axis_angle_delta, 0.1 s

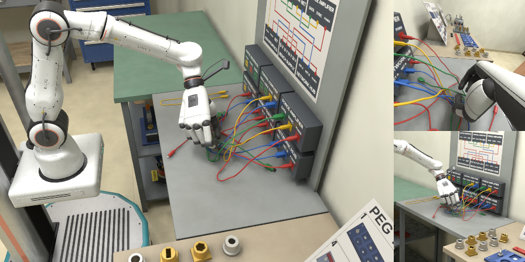R 607 -133 63, 36 -15 -92, -38 -93 0, 5, tips 24 48 155, 26 86 156, 9 62 106, -14 57 94, -30 56 85. Base. Camera 428 -953 775, 11 78 -62, 99 -16 -3

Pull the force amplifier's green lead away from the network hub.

position: 0.0 0.0 -0.9; rotation: -0.34 -0.91 0.25 0.3; gripper: 0.5; thumb: 0.0 0.0 0.0; index: 0.0 0.0 0.0; middle: 0.0 0.0 0.0; ring: 0.0 0.0 0.0; little: 0.0 0.0 0.1
base: 0.0 0.0 0.0
